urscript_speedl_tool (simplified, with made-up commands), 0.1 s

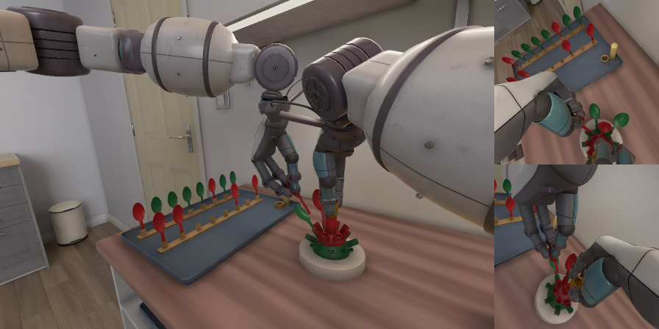R 155 193 453, 0 100 0, 38 0 92, 17, tips 21 38 153, 34 74 155, 9 76 154. L 86 177 513, 40 87 -28, 66 -48 -57, 0, tips 22 -50 152, 34 -63 154, 9 -63 154. Base. Camera 323, -2 23 97, 100 7 0

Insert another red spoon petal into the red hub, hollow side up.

right: speedl(in_tool([0.000, 0.000, 0.000, 0.00, 0.00, 0.00]), a=5)
right: rq_move(250)
right: set_thumb([0.000, 0.000, 0.000])
right: set_index([0.000, 0.000, 0.000])
right: set_middle([0.000, 0.000, 0.000])
left: speedl(in_tool([0.001, 0.005, 0.040, -0.03, -0.06, 0.18]), a=5)
left: rq_move(254)
left: set_thumb([0.000, 0.000, 0.000])
left: set_index([0.000, 0.000, 0.000])
left: set_middle([0.000, 0.000, 0.000])
set_base([0.000, 0.000, 0.00])
